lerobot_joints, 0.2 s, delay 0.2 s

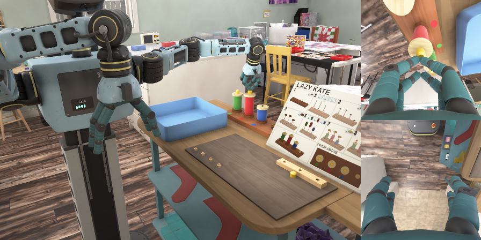R joints 120 13 -101 68 119 -97 -36, 508 -45 1153, 0 0 -100, 0 100 0, 112, tips 19 -66 131, 19 66 131, -19 66 131, -19 -66 131. L joints 78 121 -84 62 76 -90 4, 23 796 1010, -33 17 -93, -46 -89 0, 0, tips 18 5 130, 19 -10 131, -19 -8 131, -19 8 130. Torso joints 702. Base. Camera 1049 -229 1408, -80 48 -37, 53 85 -5
{"right_j1.pos": 120.0, "right_j2.pos": 13.0, "right_j3.pos": -101.4, "right_j4.pos": 67.8, "right_j5.pos": 118.6, "right_j6.pos": -97.4, "right_j7.pos": -36.3, "right_grip.pos": 100, "right_thumb_x.pos": 18.6, "right_thumb_y.pos": -65.8, "right_thumb_z.pos": 131.2, "right_index_x.pos": 18.6, "right_index_y.pos": 65.7, "right_index_z.pos": 131.2, "right_middle_x.pos": -18.6, "right_middle_y.pos": 65.7, "right_middle_z.pos": 131.2, "right_ring_x.pos": -18.6, "right_ring_y.pos": -65.7, "right_ring_z.pos": 131.2, "left_j1.pos": 78.2, "left_j2.pos": 120.5, "left_j3.pos": -84.3, "left_j4.pos": 61.9, "left_j5.pos": 75.9, "left_j6.pos": -90.4, "left_j7.pos": 4.2, "left_grip.pos": 0, "left_thumb_x.pos": 18.0, "left_thumb_y.pos": 5.0, "left_thumb_z.pos": 129.6, "left_index_x.pos": 18.6, "left_index_y.pos": -9.7, "left_index_z.pos": 130.9, "left_middle_x.pos": -18.6, "left_middle_y.pos": -7.5, "left_middle_z.pos": 130.6, "left_ring_x.pos": -18.6, "left_ring_y.pos": 8.1, "left_ring_z.pos": 130.3, "t1.pos": 702.5, "forward.pos": 0.0, "left.pos": 0.0, "turn_left.pos": 0.0}

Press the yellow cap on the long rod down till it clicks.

{"right_j1.pos": 120.1, "right_j2.pos": 13.3, "right_j3.pos": -101.4, "right_j4.pos": 68.0, "right_j5.pos": 118.6, "right_j6.pos": -97.4, "right_j7.pos": -36.4, "right_grip.pos": 100, "right_thumb_x.pos": 18.6, "right_thumb_y.pos": -65.8, "right_thumb_z.pos": 131.2, "right_index_x.pos": 18.6, "right_index_y.pos": 65.7, "right_index_z.pos": 131.2, "right_middle_x.pos": -18.6, "right_middle_y.pos": 65.7, "right_middle_z.pos": 131.2, "right_ring_x.pos": -18.6, "right_ring_y.pos": -65.7, "right_ring_z.pos": 131.2, "left_j1.pos": 77.5, "left_j2.pos": 120.8, "left_j3.pos": -83.0, "left_j4.pos": 62.6, "left_j5.pos": 75.4, "left_j6.pos": -91.2, "left_j7.pos": 4.3, "left_grip.pos": 28, "left_thumb_x.pos": 18.7, "left_thumb_y.pos": 25.4, "left_thumb_z.pos": 130.9, "left_index_x.pos": 18.6, "left_index_y.pos": -20.6, "left_index_z.pos": 131.2, "left_middle_x.pos": -18.6, "left_middle_y.pos": -20.4, "left_middle_z.pos": 130.9, "left_ring_x.pos": -18.6, "left_ring_y.pos": 20.7, "left_ring_z.pos": 130.7, "t1.pos": 702.4, "forward.pos": 0.0, "left.pos": 0.0, "turn_left.pos": 0.0}
